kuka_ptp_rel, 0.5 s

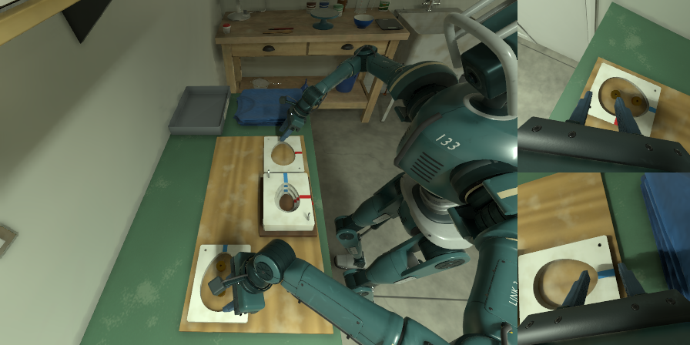R joints 56 79 -71 121 -125 60 50, 455 -343 57, 50 0 -87, 0 -100 0, 52. L joints 97 52 -102 89 -111 63 54, 616 322 136, 52 9 -85, 18 -98 1, 41. Torso joints 428. Base. Camera 516 463 749, 4 -64 -76, -100 -2 -4

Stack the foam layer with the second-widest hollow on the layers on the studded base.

R: PTP_REL {A1 0.02, A2 -0.02, A3 0.01, A4 0.04, A5 -0.03, A6 0.07, A7 0.04}
L: PTP_REL {A1 -1.54, A2 3.31, A3 0.92, A4 -2.31, A5 3.78, A6 -6.47, A7 -13.97}
